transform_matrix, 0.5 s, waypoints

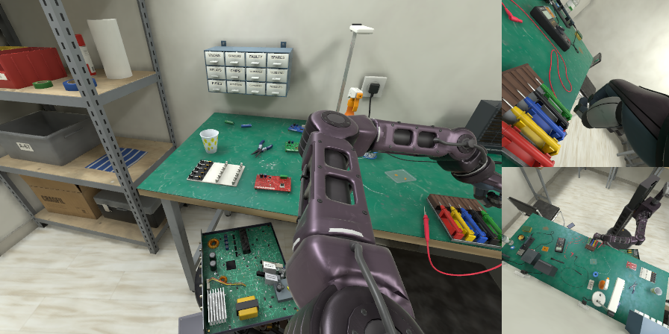R -140 -645 81, -32 9 -94, -87 -42 25, 0, tips 29 54 86, 18 36 54, 5 34 54, -8 32 50, -18 31 46. Base. Head -54 36. Camera 82 -58 446, 49 -66 -57, -81 -59 -1
matrix: 0.378 -0.870 -0.317 -0.140 -0.901 -0.424 0.089 -0.645 -0.212 0.252 -0.944 0.081; gripper: 0.000; thumb: 0.029 0.054 0.086; index: 0.018 0.036 0.054; middle: 0.005 0.034 0.054; ring: -0.008 0.032 0.050; little: -0.018 0.031 0.046
base: 0.000 0.000 0.000
head: -0.937 0.624

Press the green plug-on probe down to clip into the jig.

matrix: 0.385 -0.866 -0.319 -0.176 -0.901 -0.428 0.075 -0.661 -0.201 0.258 -0.945 0.066; thumb: 0.029 0.055 0.086; index: 0.018 0.035 0.054
